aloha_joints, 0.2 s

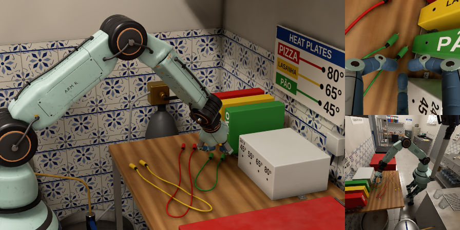R joints -8 42 91 69 27 -45, 627 202 64, 38 50 -78, 92 -22 32, 19, tips 0 -17 133, 15 9 133, -15 9 133. Torso joints 285. Base. Camera -13 -1258 817, 29 88 -37, 95 -31 0
[-0.138, 0.727, 1.590, 1.210, 0.477, -0.789, 0.13, 0.000, -0.017, 0.133, 0.015, 0.009, 0.133, -0.015, 0.009, 0.133, 0.285, 0.000, 0.000, 0.000]

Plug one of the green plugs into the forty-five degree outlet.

[-0.143, 0.759, 1.556, 1.205, 0.476, -0.783, 0.13, 0.000, -0.018, 0.133, 0.015, 0.009, 0.133, -0.015, 0.009, 0.133, 0.285, 0.000, 0.000, 0.000]
